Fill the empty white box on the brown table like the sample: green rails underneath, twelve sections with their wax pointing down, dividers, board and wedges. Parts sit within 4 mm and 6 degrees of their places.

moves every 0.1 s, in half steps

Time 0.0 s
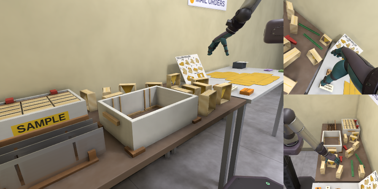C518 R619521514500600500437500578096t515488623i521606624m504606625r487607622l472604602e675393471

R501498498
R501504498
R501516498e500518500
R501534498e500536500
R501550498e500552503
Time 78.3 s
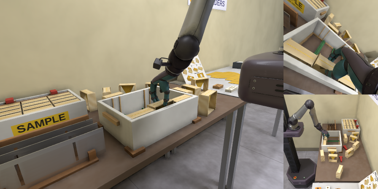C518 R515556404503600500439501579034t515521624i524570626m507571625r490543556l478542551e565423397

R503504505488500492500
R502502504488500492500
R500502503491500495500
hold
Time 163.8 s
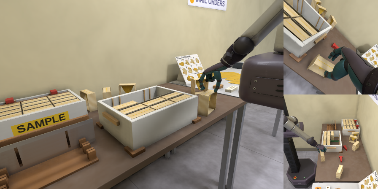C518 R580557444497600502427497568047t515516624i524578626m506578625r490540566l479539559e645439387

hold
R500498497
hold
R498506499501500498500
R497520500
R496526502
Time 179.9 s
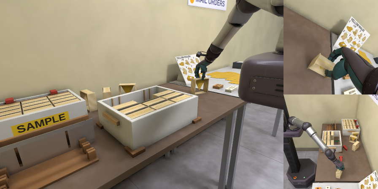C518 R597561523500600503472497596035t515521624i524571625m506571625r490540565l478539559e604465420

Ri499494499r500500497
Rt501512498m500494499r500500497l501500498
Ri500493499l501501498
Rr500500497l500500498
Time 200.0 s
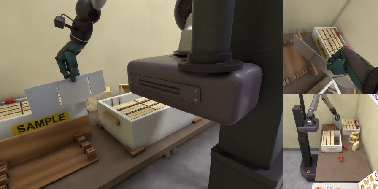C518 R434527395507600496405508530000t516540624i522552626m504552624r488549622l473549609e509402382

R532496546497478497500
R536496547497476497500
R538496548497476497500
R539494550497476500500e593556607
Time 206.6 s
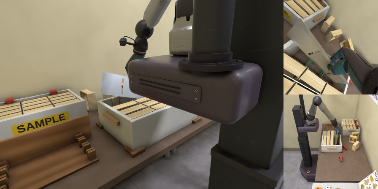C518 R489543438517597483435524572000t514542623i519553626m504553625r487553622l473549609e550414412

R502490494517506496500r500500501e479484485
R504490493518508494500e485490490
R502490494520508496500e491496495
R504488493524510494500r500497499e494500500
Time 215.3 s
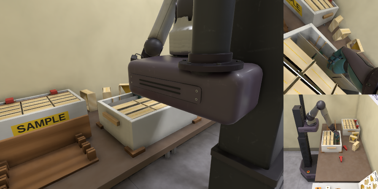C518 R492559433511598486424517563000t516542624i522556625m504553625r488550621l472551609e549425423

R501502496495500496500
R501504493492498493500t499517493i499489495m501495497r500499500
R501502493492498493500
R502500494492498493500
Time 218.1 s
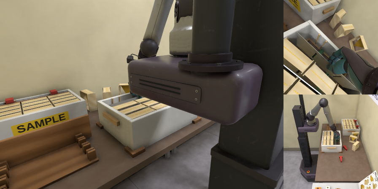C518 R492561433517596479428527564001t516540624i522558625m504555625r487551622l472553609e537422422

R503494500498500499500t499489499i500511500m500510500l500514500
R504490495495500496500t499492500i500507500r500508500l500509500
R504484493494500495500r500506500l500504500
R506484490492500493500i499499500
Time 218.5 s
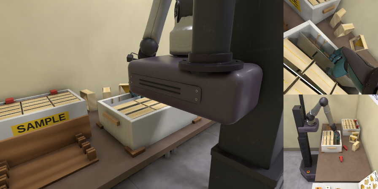C518 R493560433519595477428529563022t515529624i522568625m504565625r487562622l472566609e533420420

R509482489491500495500
R514486483493500496500
R517488480495500496500
R518492476
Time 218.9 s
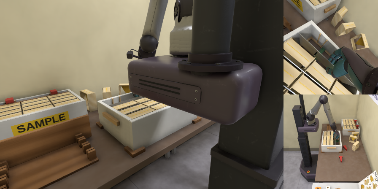C518 R495558430521594473429534562022t515529624i521567625m504565625r487565622l472567609e530416416

R517494477
R514496483
R510498488i500498500
R507500492
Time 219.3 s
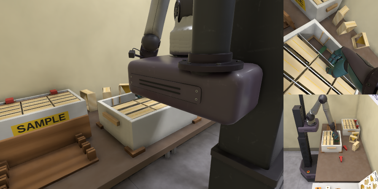C518 R497557427522594473429535562021t515529624i521566625m504565625r487565622l472567609e531415414

R503500497
R496500505
R490498512
R491498511
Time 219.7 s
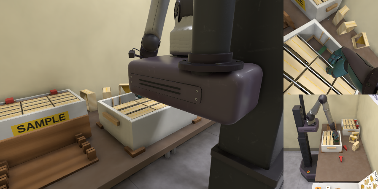C518 R497557428522594473429535562021t515529624i521565625m504565625r487565622l472567609e530415414

R495498506
hold
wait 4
R503500500
hold
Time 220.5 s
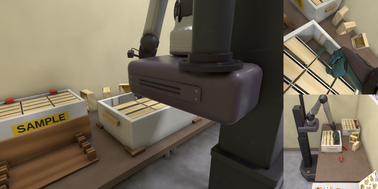C518 R496557429522594473429535562021t515529624i521565625m504565625r487565622l472567609e529415414

hold
R501500498
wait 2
R501484498
R501470498
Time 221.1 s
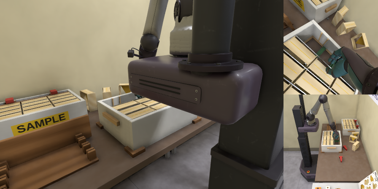C518 R496556429522594473429535562021t515529624i521565625m504565625r487565622l472567609e529415414

R501458498
R500456497
R501468498
hold
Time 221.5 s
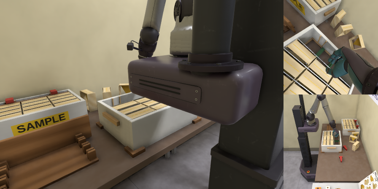C518 R496549429522594473429534562021t515529624i521565625m504565625r487565622l472567609e528409407

hold
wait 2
Rt500499500i500502501
Rt500491502i501512503m500506502r500495497l501499499
Rt500476502i502526502m500520503r502482484l504487494
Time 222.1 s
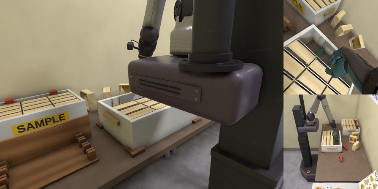C518 R496549429522594473429535562031t515524626i521573627m504568626r487561620l473566609e527409406

Rt500467500i502531500m501532502r503475465l506475480
Rt500469497i502528497m502533499r502481456l506475463
Rm502523497r501494463l501485460
Rr500501481l502497475
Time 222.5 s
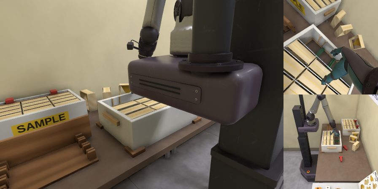C518 R496549429522594473429535562096t515490624i523604625m506605626r490539571l478538567e527409406

Rt500497499r500501492l501501489
Ri500501500r500500498l501500498
Rr500500498l501500498
hold
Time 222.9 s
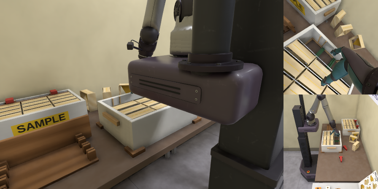C518 R496549429522594473429535562096t515488623i524606624m506607625r490540566l479538561e527409406

hold
R484498515502490504500t500516501i500488501m500488500l500501498
R463498534503478508500l500501499
R439498556505464515500t500514500i500487500m500488500
R426498568507454519500t500512500i500489500m500488500e525540553
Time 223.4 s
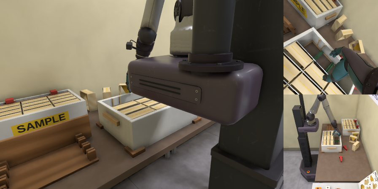C518 R491549434521595476422531554075t515504624i523593625m506595625r490540566l479539560e529411409

R422498575509446523500t500508500i500488500m500488500e533548563
R421498577510442525500t500508500i500488500m500488500
R421498577512440526500t500505500i500495500m500495500
R419498575512440526500t500504500i500496500m500495500
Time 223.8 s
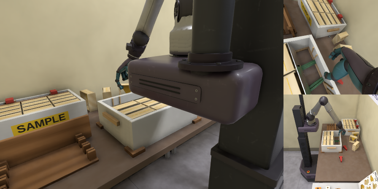C518 R477549448514598488405517526052t515513624i523579625m506581625r490540566l479539560e533420420

R419498578510442525500m500499500l500500499
R417500581510442525500t501508499i500495499m500495499r500501498l500500498
R410504586509446523500t500502500i500498500m500498500r500501500l500500499
R405510592509452521500t500499500i500501500r500500501l500500501
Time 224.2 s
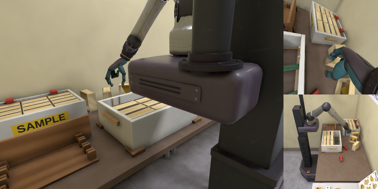C518 R461549463503600497400502492042t515519624i523576625m506577625r490540565l479539559e535434431

R406520591507468514500
R414528582
R435534560
R457538537
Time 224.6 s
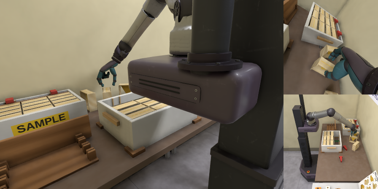C518 R446554477497600499403497477046t515516624i523578625m506578625r490540566l478539560e525450439

R480528517
hold
hold
hold
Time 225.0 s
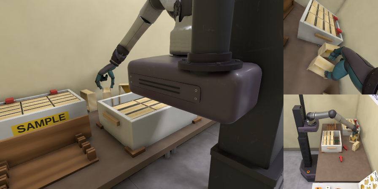C518 R444558480497600499403497478046t515516624i523578625m506578625r490540566l478539560e522454440

hold
hold
hold
R501496498
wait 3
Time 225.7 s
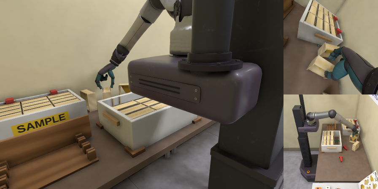C518 R444557480497600499403497478046t515516624i523578625m506578625r490540566l478539560e522454440

R500514500
R500526500
R500526500
R501514498500502500500
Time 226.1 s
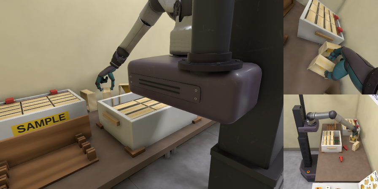C518 R443561480497600499403497478046t515516624i523578625m506578625r490540566l478539560e522457441

hold
hold
hold
Rt500505500i500495500m500495500
hold
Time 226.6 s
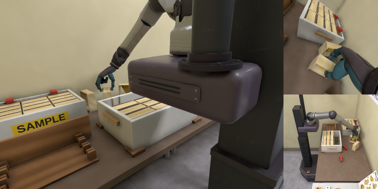C518 R444561480497600499402497479045t515517624i523577625m506576625r490540566l478539560e522457441

Ri500495500m500495500
Rt500503500i500495500m500495500
Rt500499500m500495500
Ri501500500m500499500
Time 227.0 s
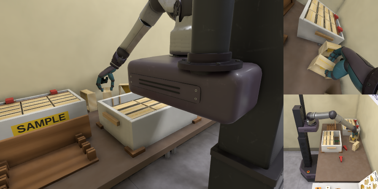C518 R443561480497600499402497479036t515519624i524571625m506571626r490540566l478539560e522457441

Rt500505499i500500499m500499499r500500499l501500499
Rt501511498i500497499m500498499r500500497l501500497
Rt501513498i499495499m500496498
Rr500500497l501500497
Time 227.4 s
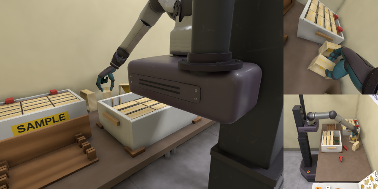C518 R444561480497600499402497479035t515521624i524571625m506571625r490540563l479539557e522457441

Ri499494499m500494498r500500497l501500497
hold
Rm500494499r500500497l500500498
Rr500500497l500500498
hold
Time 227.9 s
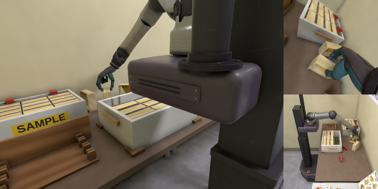C518 R443561480497600499402497479034t515521624i524571625m506571625r490540560l479539554e522457441

R501482498r500501498l500501498
R501454498
R501414498
R503380497t500511498r500501499l500501499
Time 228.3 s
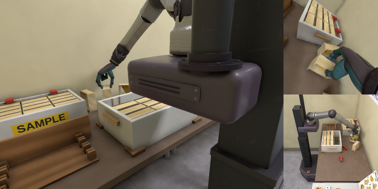C518 R444555480497600500402497479034t515521624i524571625m507571625r490541558l479540552e523452439

R510358482
R521354460e526388446
R535374435496510502500r499501499l500501499e539384433
R545408417493530502500e548388426
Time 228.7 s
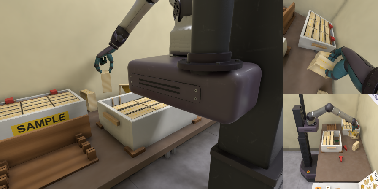C518 R446531475497600499402497480034t515521624i524571625m507571625r490541557l478541551e527434431

R549446410490550502500
R550472411489562504500
R549488416487568502500
R545496420486570504500
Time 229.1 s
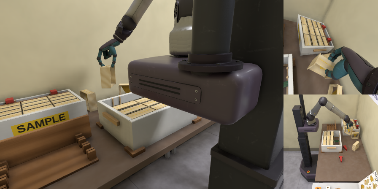C518 R454524460493600495401494513034t515521624i524571625m507571625r490542556l478542551e536418417

R544498422486570504500
R544500422488570505500
R546500419489570504500
R549502416487570502500
